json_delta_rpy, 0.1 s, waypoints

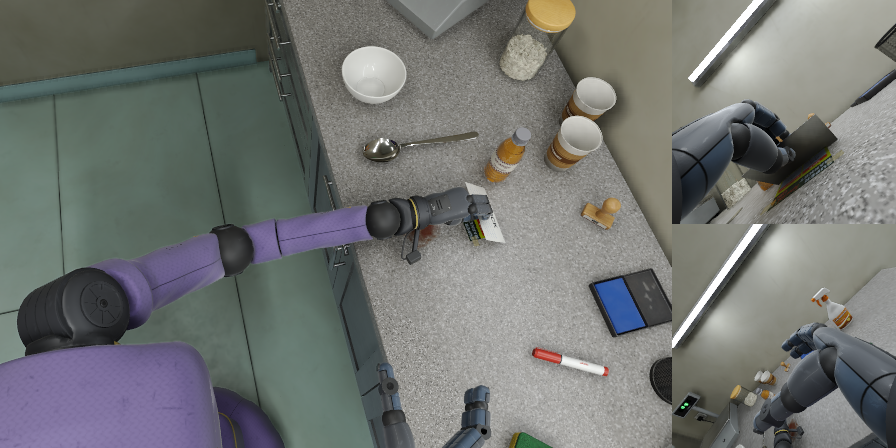R 464 78 1298, 40 91 -10, 90 -41 -16, 83, tips 17 -11 104, 26 92 107, 7 92 107. L 740 395 948, 81 4 -59, -59 -1 -81, 0, tips 17 -36 105, 26 -49 106, 7 -49 106. Camera 318 51 1837, 14 38 -91, 98 -19 7

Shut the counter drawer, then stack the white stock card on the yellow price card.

{"right": {"position": {"x": 0.5, "y": -0.7, "z": -0.4}, "rotation": {"roll": -0.1, "pitch": -0.1, "yaw": 0.0}}, "left": {"position": {"x": 0.6, "y": -0.9, "z": -0.2}, "rotation": {"roll": -0.3, "pitch": -0.6, "yaw": 0.5}, "thumb": {"thumb_x": 0.0, "thumb_y": 1.1, "thumb_z": 0.1}, "index": {"index_x": 0.0, "index_y": -1.0, "index_z": 0.0}, "middle": {"middle_x": 0.0, "middle_y": -1.0, "middle_z": 0.0}}}
